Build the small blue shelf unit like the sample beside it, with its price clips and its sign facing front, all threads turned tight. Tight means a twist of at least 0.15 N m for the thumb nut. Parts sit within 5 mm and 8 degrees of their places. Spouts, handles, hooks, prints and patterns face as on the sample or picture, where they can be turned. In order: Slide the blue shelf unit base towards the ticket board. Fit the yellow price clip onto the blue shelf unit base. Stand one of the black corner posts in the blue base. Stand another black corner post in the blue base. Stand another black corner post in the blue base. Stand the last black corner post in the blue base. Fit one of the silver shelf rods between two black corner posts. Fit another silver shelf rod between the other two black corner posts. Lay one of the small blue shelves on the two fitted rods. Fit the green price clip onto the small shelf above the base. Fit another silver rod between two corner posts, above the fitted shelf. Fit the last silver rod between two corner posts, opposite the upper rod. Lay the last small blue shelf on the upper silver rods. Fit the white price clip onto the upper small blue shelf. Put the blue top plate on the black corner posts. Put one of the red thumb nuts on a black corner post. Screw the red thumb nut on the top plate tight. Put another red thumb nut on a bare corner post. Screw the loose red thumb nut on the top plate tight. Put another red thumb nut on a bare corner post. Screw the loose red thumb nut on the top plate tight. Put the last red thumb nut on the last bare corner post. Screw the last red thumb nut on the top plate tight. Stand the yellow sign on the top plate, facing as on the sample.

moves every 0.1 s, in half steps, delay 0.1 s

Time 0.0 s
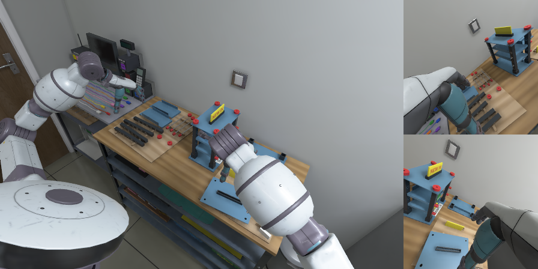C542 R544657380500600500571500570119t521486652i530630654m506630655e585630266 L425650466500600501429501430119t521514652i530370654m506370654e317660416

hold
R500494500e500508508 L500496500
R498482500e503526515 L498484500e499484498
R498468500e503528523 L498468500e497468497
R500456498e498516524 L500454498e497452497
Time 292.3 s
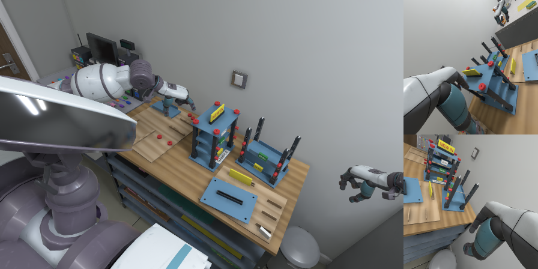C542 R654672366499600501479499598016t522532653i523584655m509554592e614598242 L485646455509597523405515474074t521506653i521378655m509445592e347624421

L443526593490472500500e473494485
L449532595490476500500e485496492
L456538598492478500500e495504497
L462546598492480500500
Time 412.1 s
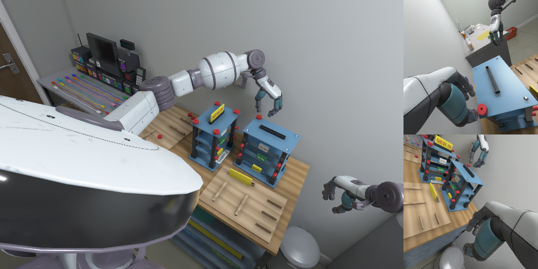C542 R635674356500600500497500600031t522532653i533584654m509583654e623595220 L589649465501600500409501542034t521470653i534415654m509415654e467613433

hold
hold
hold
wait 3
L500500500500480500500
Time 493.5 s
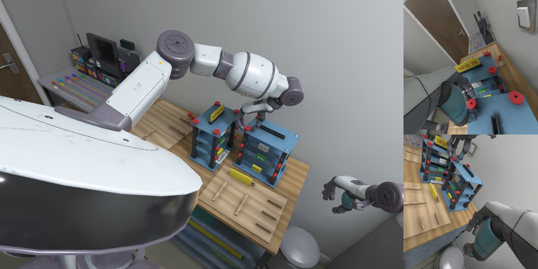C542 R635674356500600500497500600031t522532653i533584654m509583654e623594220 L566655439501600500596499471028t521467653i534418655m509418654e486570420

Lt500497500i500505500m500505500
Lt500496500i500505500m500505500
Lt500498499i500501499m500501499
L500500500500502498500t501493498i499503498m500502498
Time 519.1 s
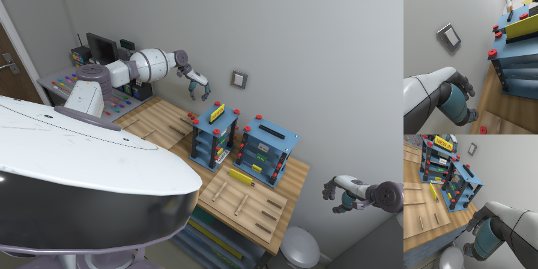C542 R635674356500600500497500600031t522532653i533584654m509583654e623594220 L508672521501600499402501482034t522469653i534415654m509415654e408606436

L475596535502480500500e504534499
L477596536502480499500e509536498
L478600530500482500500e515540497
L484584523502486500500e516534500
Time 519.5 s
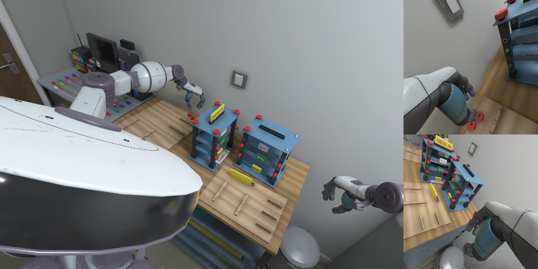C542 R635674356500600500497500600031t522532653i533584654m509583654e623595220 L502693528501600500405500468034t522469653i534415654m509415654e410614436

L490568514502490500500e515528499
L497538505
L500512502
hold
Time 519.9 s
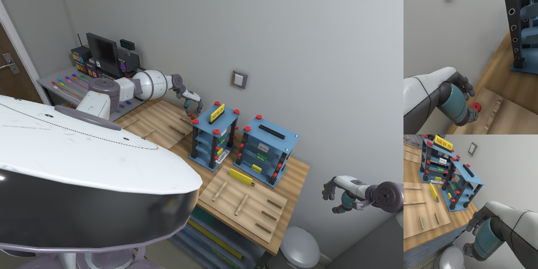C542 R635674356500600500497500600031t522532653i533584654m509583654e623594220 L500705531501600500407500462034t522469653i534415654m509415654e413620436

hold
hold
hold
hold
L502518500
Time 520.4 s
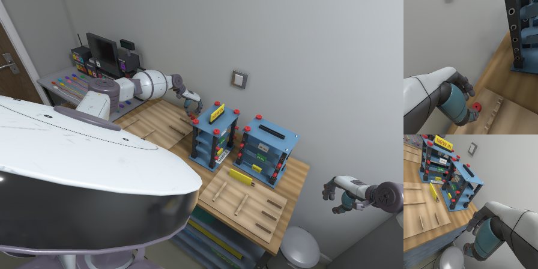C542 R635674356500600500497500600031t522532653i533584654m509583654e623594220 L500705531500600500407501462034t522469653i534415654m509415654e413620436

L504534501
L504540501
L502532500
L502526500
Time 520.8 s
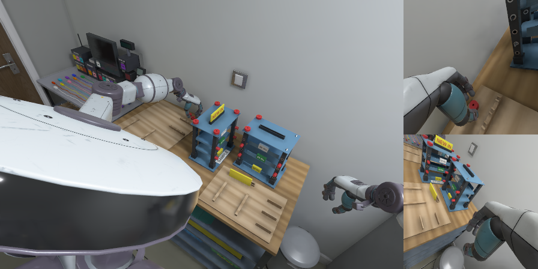C542 R635674356500600500497500600031t522532653i533584654m509583654e623594220 L500711531500600500407500462034t522469653i534415654m509415654e415623436

L500522500
L498514500
hold
hold
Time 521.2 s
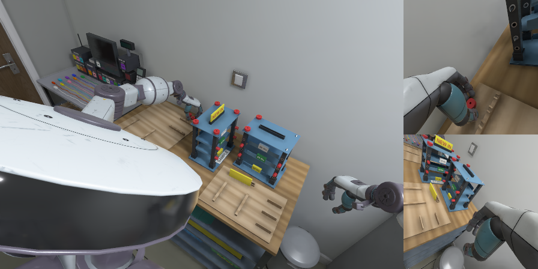C542 R635674356500600500497500600031t522532653i533584654m509583654e623594220 L500715531501600500407501462033t522469653i534415654m509415654e417626435

hold
Lt500496500i500502500m500503500
Lt500495500i500504500m500504500
Lt500495500m500504500
Lt500495499i500504500m500504500
Lt500495499i500504500m500504500
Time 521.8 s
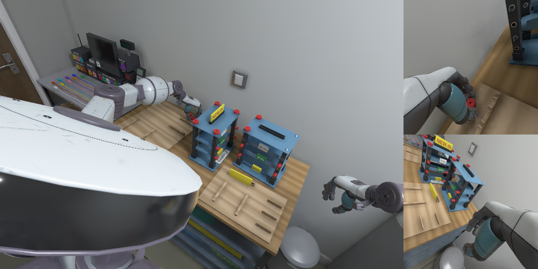C542 R635674356500600500497500600031t522532653i533584654m509583654e623594220 L500715531500600500407500462026t522465653i534418654m509419654e416626435

Lt500495500i500504500m500504500
Lt499501500i500504500m500499500
Li500504500
Li500501501
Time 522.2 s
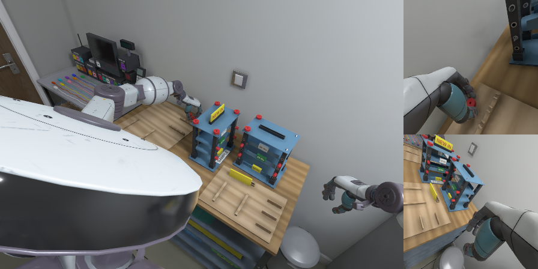C542 R635674356500600500497500600031t522532653i533584654m509583654e623594220 L500715531500600500407500462022t522464653i534422654m509420655e416626435

L500502500t500493499i500501500m500504499
Lt501487497i499502498m500507498
Lt502485497i499504498m500507498
L500498500t502486496i499505498m499507497
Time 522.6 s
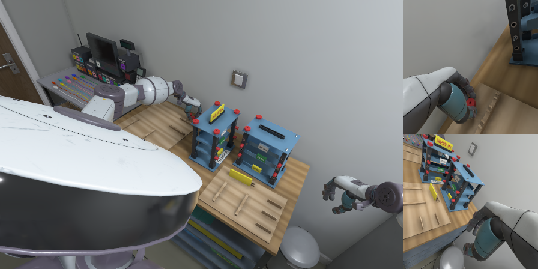C542 R635674356500600500497500600031t522532653i533584654m509583654e623594220 L500715531500600500407501462020t521462653i533423654m509421654e416626435

L502490500
L502478500m499508497
L500470500
L498464500e489476504
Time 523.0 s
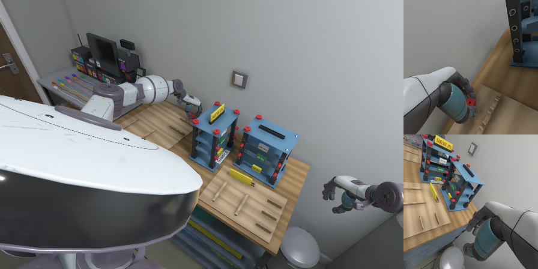C542 R635674356500600500497500600031t522532653i533584654m509583654e623594220 L501712531500600500407500462019t522461653i533423654m508421654e416625435

L500462500
L501468502
L500484500
hold
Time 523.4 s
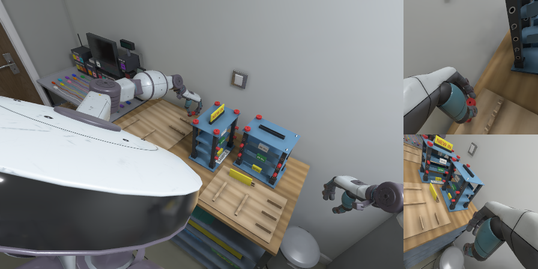C542 R635674356500600500497500600031t522532653i533584654m509583654e623594220 L501705531501600500407501462019t522461653i533423654m508421654e413621436

hold
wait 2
Lt500488497
hold
hold
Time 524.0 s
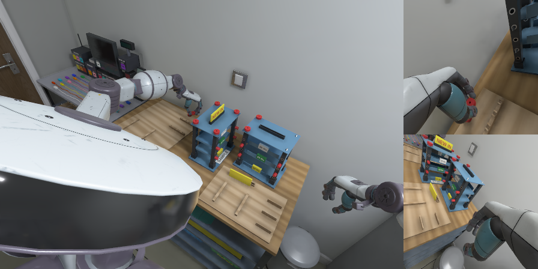C542 R635674356500600500497500600031t522532653i533584654m509583654e623594220 L500705531501600500407501462019t522461653i533423654m508421654e413620436

L509472488500496500500
L519440474500492500500
L525414463500490500500e458444496
L527408457500490500500e464442497
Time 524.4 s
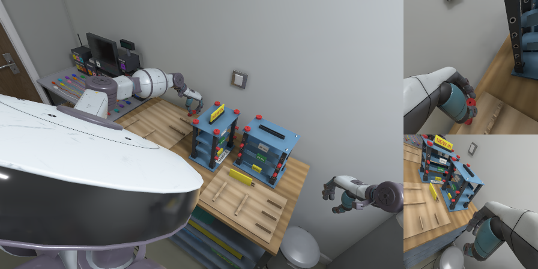C542 R635674357500600500497500600031t522532653i533584654m509583654e623594220 L502699529501600500409501459019t522461653i533423654m508421654e409617436

L529404456500488500500
L529404458498488500500
L531408456498488500500
L533406456498488500500e483458494
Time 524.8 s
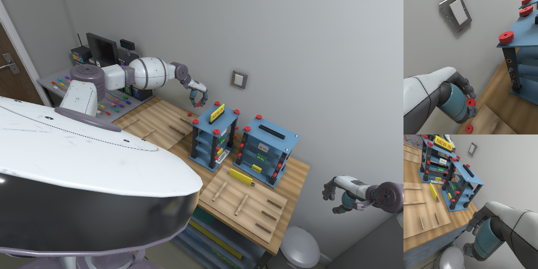C542 R635674356500600500497500600031t522532653i533584654m509583654e623595220 L508679519501600501412501452019t522461653i533423654m508421654e402605434

L534406455500486500500e487458495
L536406453500486500500e495460497
L538412452498486500500
L542410453498484500500
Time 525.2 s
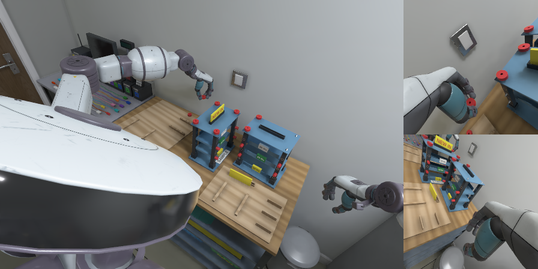C542 R635674356500600500497500600031t522532653i533584654m509583654e623595220 L516659510501600501418501443019t522461653i533423654m508421654e398597433

L543414451500484502500
L547414450500484502500e518462500
L550418446500482500500e528458503
L552422445500480500500e533456502
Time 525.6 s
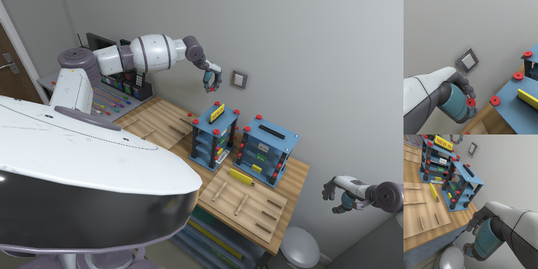C542 R635674356500600500497500600031t522532653i533584654m509583654e623594220 L525640499501600500425501434019t522461653i533423654m508421654e401590433

L555422443500480500500
L559426442500480502500t499487497
L562436441500478502500
L566438440500476500500e562456500
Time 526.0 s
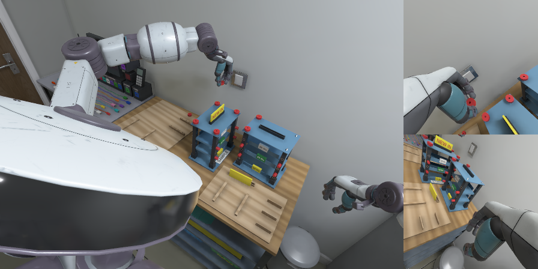C542 R635674356500600500497500600031t522532653i533584654m509583654e623594220 L536624487501600500436501423019t522461653i533423654m508421654e409581434

L570444439500476500500e573448497
L575448436500474500500
L577454434500472500500
L579466435500472502500e595456490
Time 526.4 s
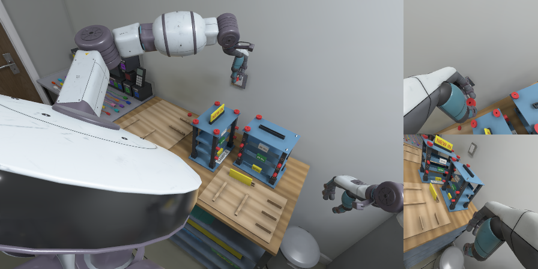C542 R635674356500600500497500600031t522532653i533584654m509583654e623594220 L551611474502600500451501413019t521461653i533423654m508421654e424571433

L583472436500472502500e601456483
L585478436502472500500e606460478
L590486435502472500500e609468475
L589504437500472500500e614476470
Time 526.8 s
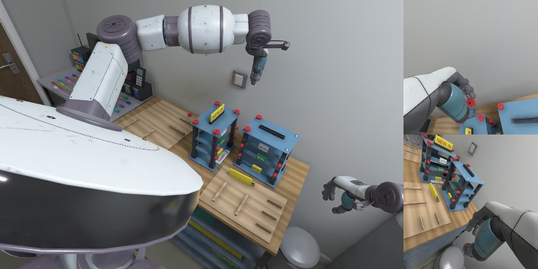C542 R635674356500600500497500600031t522532653i533584654m509583654e623594220 L569605460501600500471500404019t521461653i533423654m508421654e445562430

L588522441500474500500e615488468
L587530447502474500500e613498465
L583548452502476500500e607512466
L580560457500478500500e601522466
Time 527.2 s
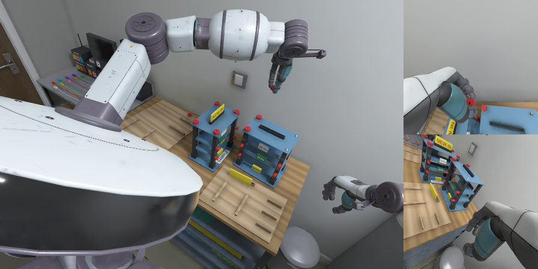C542 R635674356500600500497500600031t522532653i533584654m509583654e623595220 L588608447501600500491500400019t521461653i533423654m508421654e469559423

L574568464500482500500e590530468
L567586469500482500500e587540470
L566578473502484499500
L564578472502484499500
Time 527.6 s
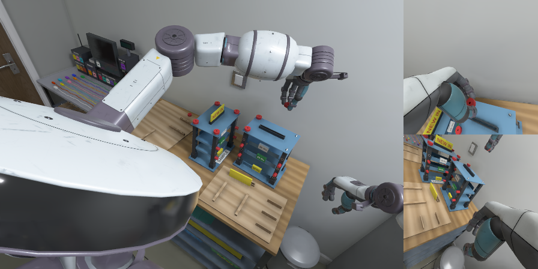C542 R635674356500600500497500600031t522532653i533584654m509583654e623595220 L604623439501600499506499400019t521461653i533423654m508421654e490566416

L562586472500484500500
L557584475500486500500e576550458
L546578480500490498500
L530562487502492499500
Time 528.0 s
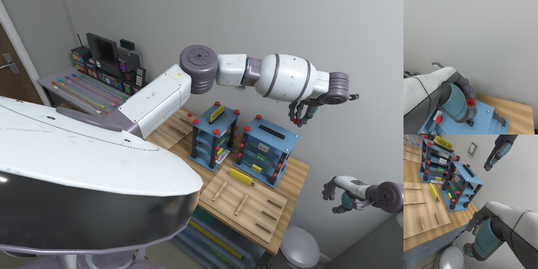C542 R635674356500600500497500600031t522532653i533584654m509583654e623595220 L617641433500600499518499402019t521461653i533423654m508421654e507577408

L512538495
L502512499
hold
hold
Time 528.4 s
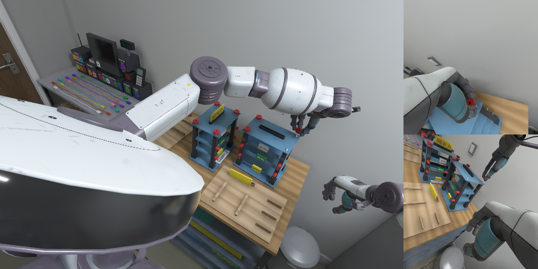C542 R635674356500600500497500600031t522532653i533584654m509583654e623594220 L622650431501600500521500402019t521461653i533423654m508421654e512582405

hold
Lt501487496
hold
hold
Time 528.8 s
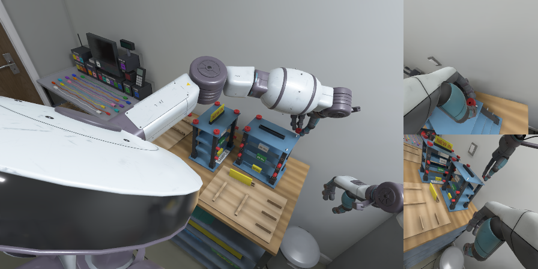C542 R635674356500600500497500600031t522532653i533584654m509583654e623595220 L621650431501600500521500402019t521461653i533423654m508421654e512582405

hold
L501504504492500498500
L502510507484500496500
L502512509482500496500
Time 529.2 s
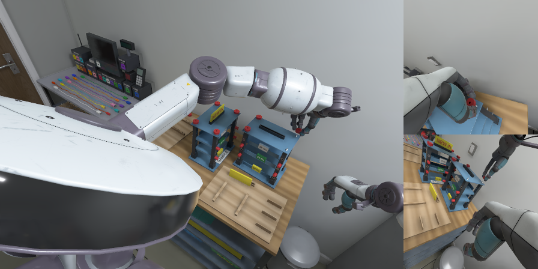C542 R635674356500600500497500600031t522532653i533584654m509583654e623594220 L622650431501600498521498402019t521461653i533423654m508421654e512583405

L502512509481502495500
L499512512474500496500
L497510512470500495500
L499510506481500495500
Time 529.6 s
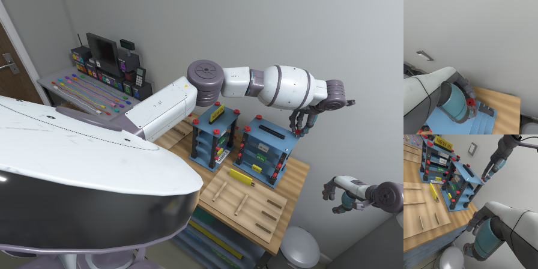C542 R635674356500600500497500600031t522532653i533584654m509583654e623595220 L622652433504598483521482404019t521461653i533423654m508421654e510587408

L500510502
L501506494
L502502492502500500500
L502500490514500503500e506484491
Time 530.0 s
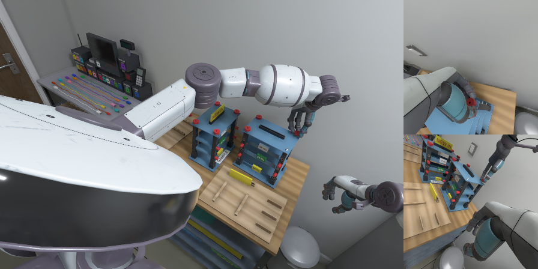C542 R635674356500600500497500600031t522532653i533584654m509583654e623595220 L622654433506596474520473406019t521461653i533423654m508421654e509589409

L502500490526500504500
L505498489534500506500
L505500489535500508500
L504502493523500506500
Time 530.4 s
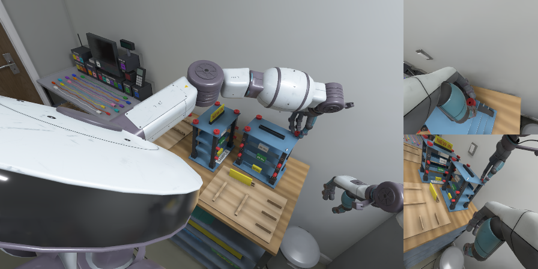C542 R635674356500600500497500600031t522532653i533584654m509583654e623595220 L622654432503599489521489403018t521461653i533423654m508421654e511586407

L500506498
hold
hold
hold
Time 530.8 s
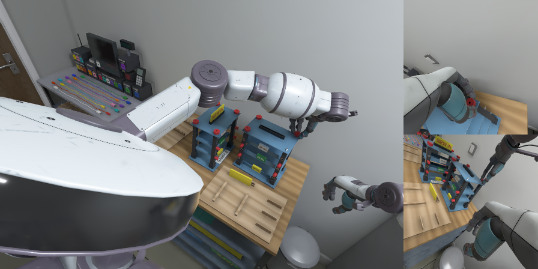C542 R635674356500600500497500600031t522532653i533584654m509583654e623595220 L622655432501600499521499402018t521461653i533423654m508421654e513585405

hold
hold
hold
hold
L500500500500522500500
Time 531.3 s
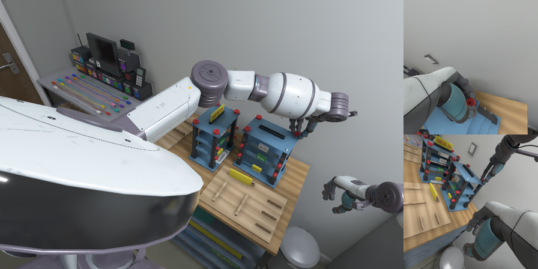C542 R635674356500600500497500600031t522532653i533584654m509583654e623595220 L622655432501600500521499402018t521461653i533423654m508421654e513585405

L500500500500548500500e454484536
L498500500498574500500
L496500499498594500500e410488565
L496500499499604498500
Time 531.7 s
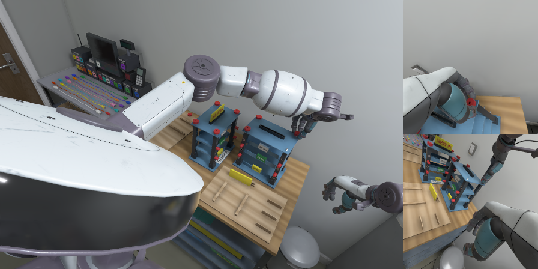C542 R635674356500600501497499600031t522532653i533584654m509583654e623595220 L622655432500600500489500401018t521461653i533423654m508421654e505583412

L496500499497604497500e410512559
L498500501497594497500e430510543
L498500501497582497500
L500500502498574500500e459532525
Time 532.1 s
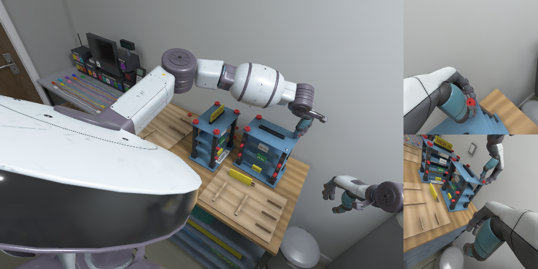C542 R635674356500600501497499600031t522532653i533584654m509583654e623594220 L621655432500600500425500434018t522461653i533423654m508421654e487583423

L500500502498570500500
L500500502496568499500
L500500502496566499500
L500500502496566499500e510566500
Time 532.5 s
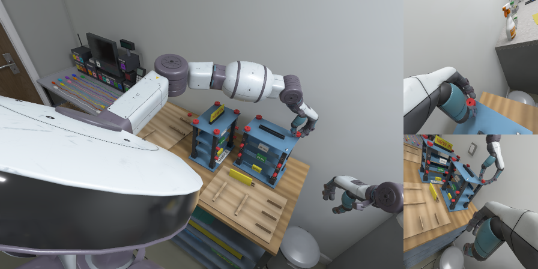C542 R635674356500600500497500600031t522532653i533584654m509583654e623595220 L621655432500600500402500481018t522461653i533423654m508421654e482592427

L502500500498566500500e529582490
L502498500498570500500e547592476
L500500500498576500500e569576461
L500500500498574500500e582544452
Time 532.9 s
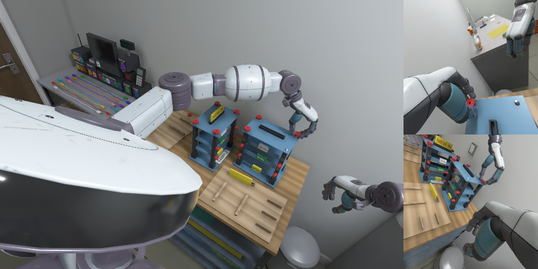C542 R635674356500600500497500600031t522532653i533584654m509583654e623594220 L621655433501600500405501530019t522461653i533423654m508421654e487608425

L500500498500548502500
L500500498500518502500
hold
hold
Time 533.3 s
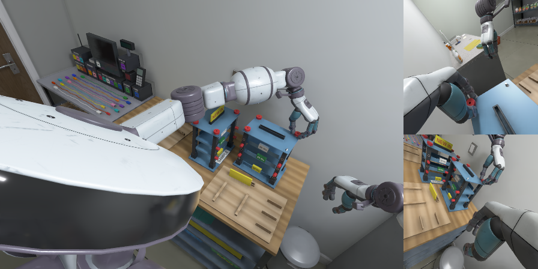C542 R635674356500600500497500600031t522532653i533584654m509583654e623594220 L621655433501600499421502562018t522461653i533424654m508421654e497614419

hold
L500498498501500502500t500491498i499504499m500506498
Lt500497499i500501499m500502499
L500496500t500501500i500499500m500499500
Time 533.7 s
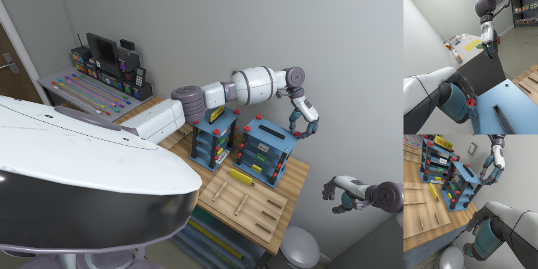C542 R635674356500600500497500600031t522532653i533584654m509583654e623594220 L621655433500600499421501562019t522461653i533424654m508421654e498613418

L500494500
L500494500i500499500m500499500
L500496500500496500500t500501500i500499500m500499500
L500498498500480500500t500503500i500497500m500497500
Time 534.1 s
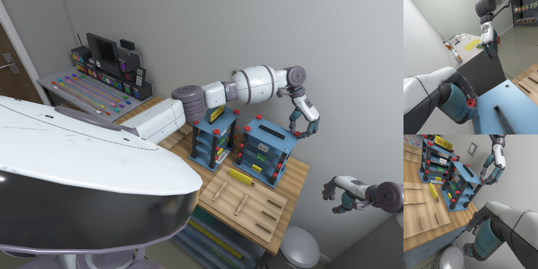C542 R635674356500600500497500600031t522532653i533584654m509583654e623594220 L621654433500600499421501562022t522463653i533422654m508420654e498613418

L500500500500460500500t500506500i500494501m500495500
L498500501500442500500t500506500
L498498500500430500500t500504500i500496500
L499498498500426498500t500501500i500498500
